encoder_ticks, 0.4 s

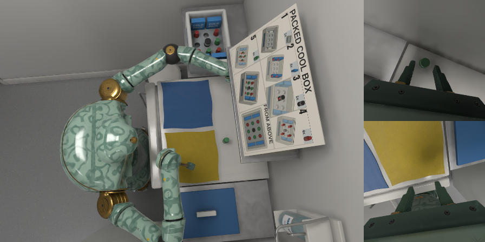R joints 141 31 -86 122 -92 113 -124, 377 -89 152, 0 0 -100, 0 -100 0, 50. L joints 117 34 -94 64 -130 85 20, 772 299 60, 50 10 -86, 21 -98 0, 44. Torso joints 153. Base. Camera 423 -138 1277, 1 21 -98, 100 -5 0
3652,2400,1073,3441,1003,3331,641,50,3377,2439,983,2777,572,3014,2272,44,153,0,0,2048

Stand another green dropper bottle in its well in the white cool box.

3652,2400,1073,3441,1003,3331,641,50,3368,2404,990,2695,587,2997,2234,44,153,0,0,2048
